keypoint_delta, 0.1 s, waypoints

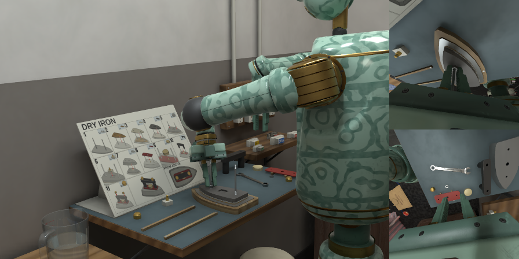R 226 343 1641, 0 100 -1, -75 1 67, 28. L 38 471 1417, 8 92 -39, 98 0 19, 12. Base. Camera 525, -1 21 98, 100 3 0

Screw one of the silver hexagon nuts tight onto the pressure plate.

R500501498496500505504499499 L503500501490500495499500501 B500500500
